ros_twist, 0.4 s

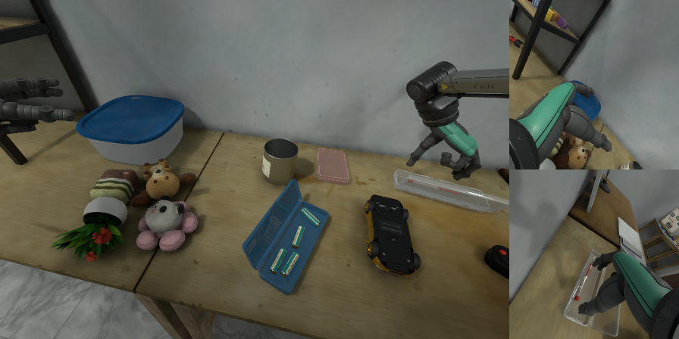R 593 -499 64, -1 0 -100, -48 -88 0, 84, tips 15 -3 125, 24 97 125, 6 96 125, -10 40 66, -21 39 59. L 579 257 255, 56 -80 -21, -82 -57 -2, 96, tips 15 12 123, 23 -106 124, 6 -106 125, -10 -40 67, -21 -39 60. Base. Head -6 25. Camera 224 -9 416, 74 -9 -67, -10 -99 3

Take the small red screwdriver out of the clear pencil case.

right_twist: {linear: {x: -0.002, y: -0.002, z: -0.035}, angular: {x: 0.00, y: 0.00, z: 0.00}}
right_gripper: {position: 0.084}
right_thumb: {thumb_x: 0.000, thumb_y: 0.000, thumb_z: 0.000}
right_index: {index_x: 0.000, index_y: 0.000, index_z: 0.000}
right_middle: {middle_x: 0.000, middle_y: 0.000, middle_z: 0.000}
right_ring: {ring_x: 0.000, ring_y: 0.000, ring_z: 0.000}
right_little: {little_x: 0.000, little_y: 0.000, little_z: 0.000}
left_twist: {linear: {x: 0.000, y: 0.000, z: 0.000}, angular: {x: 0.00, y: 0.00, z: 0.00}}
left_gripper: {position: 0.096}
left_thumb: {thumb_x: 0.000, thumb_y: 0.000, thumb_z: 0.000}
left_index: {index_x: 0.000, index_y: 0.000, index_z: 0.000}
left_middle: {middle_x: 0.000, middle_y: 0.000, middle_z: 0.000}
left_ring: {ring_x: 0.000, ring_y: 0.000, ring_z: 0.000}
left_little: {little_x: 0.000, little_y: 0.000, little_z: 0.000}
cmd_vel: {linear: {x: 0.000, y: 0.000}, angular: {z: 0.000}}
head: {pan: 0.00, tilt: 0.00}
